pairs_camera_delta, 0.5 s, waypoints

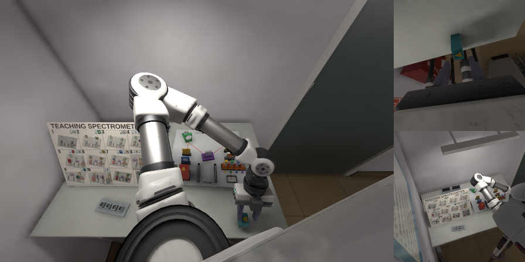R 175 294 490, -4 92 38, 100 5 -4, 43. Base. Head -20 48. Camera 653, 0 -67 -74

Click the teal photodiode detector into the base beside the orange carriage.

position x=-2 y=+25 z=+23 rotation rx=+0.1 ry=-0.4 rz=-0.6 | base forward=+0 left=+0 turn_left=+0.0 | head pan=-0.1 tilt=+0.0
